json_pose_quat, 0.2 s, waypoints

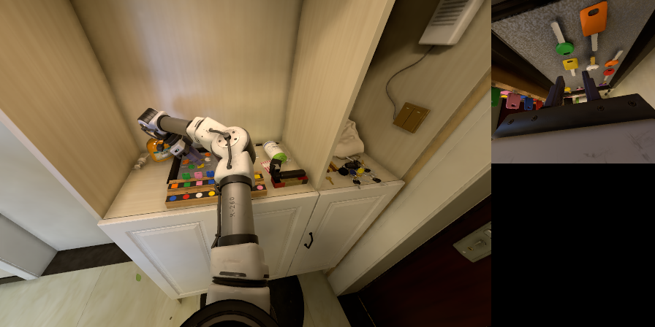R 840 55 46, -3 -58 -81, 100 -4 0, 34. Base. Head -12 38. Camera 254 -18 457, 77 -17 -61, -21 -98 0
{"arm": {"position": [0.840, 0.055, 0.046], "rotation": [0.210, 0.688, 0.659, -0.220], "gripper": 0.034}, "base": [0.000, 0.000, 0.000], "head": [-0.212, 0.662]}

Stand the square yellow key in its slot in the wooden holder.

{"arm": {"position": [0.840, 0.055, 0.040], "rotation": [0.207, 0.697, 0.650, -0.223]}, "head": [-0.213, 0.662]}
